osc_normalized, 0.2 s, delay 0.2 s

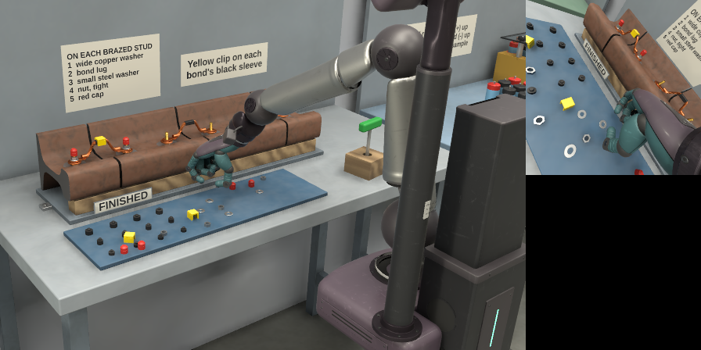R 495 186 847, 0 0 -100, 87 49 0, 16, tips 17 25 106, 17 69 107, 6 43 74, -10 40 66, -22 39 59. Base. Camera -711 1003 1539, 71 -57 -41, -61 -79 4

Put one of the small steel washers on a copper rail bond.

[0.001, 0.000, -0.103, 0.000, 0.000, 0.000, 0.67, 0.000, 0.000, 0.000, 0.000, 0.000, 0.000, 0.000, 0.000, 0.000, 0.000, 0.000, 0.000, 0.000, 0.000, 0.000, 0.000, 0.000, 0.000]
